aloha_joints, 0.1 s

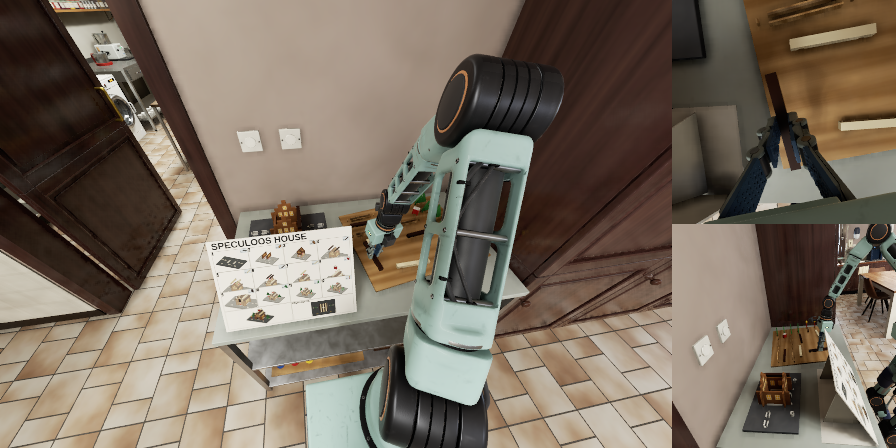R joints 25 34 12 119 -6 19 -21, 486 -96 94, 17 4 -98, 20 -98 0, 14. Torso joints 404. Base. Camera 1 122 743, 71 -11 -70, -16 -99 0
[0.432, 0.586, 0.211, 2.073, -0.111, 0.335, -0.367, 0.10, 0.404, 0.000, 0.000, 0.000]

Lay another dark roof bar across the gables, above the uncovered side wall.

[0.403, 0.495, 0.229, 2.025, -0.086, 0.478, -0.332, 0.06, 0.404, 0.000, 0.000, 0.000]
